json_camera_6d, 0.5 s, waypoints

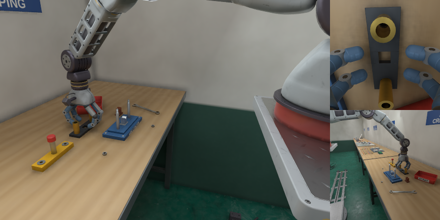R -319 56 828, -4 92 40, -97 -14 21, 53, tips 18 -35 134, 18 34 134, -18 35 134, -18 -34 134. Base. Camera 416, 4 -92 -40
{"arm": {"position": [-0.319, 0.056, 0.828], "rotation": [-0.249, 0.377, -0.892, -0.968, -0.135, 0.213], "gripper": 0.053, "thumb": [0.018, -0.035, 0.134], "index": [0.018, 0.034, 0.134], "middle": [-0.018, 0.035, 0.134], "ring": [-0.018, -0.034, 0.134]}, "base": [0.000, 0.000, 0.000]}

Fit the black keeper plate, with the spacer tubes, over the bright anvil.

{"arm": {"position": [-0.320, 0.077, 0.837], "rotation": [-0.249, 0.377, -0.892, -0.968, -0.137, 0.212], "gripper": 0.052, "thumb": [0.018, -0.033, 0.133], "index": [0.018, 0.033, 0.132], "middle": [-0.018, 0.033, 0.133], "ring": [-0.018, -0.033, 0.132]}, "base": [0.000, 0.000, 0.000]}
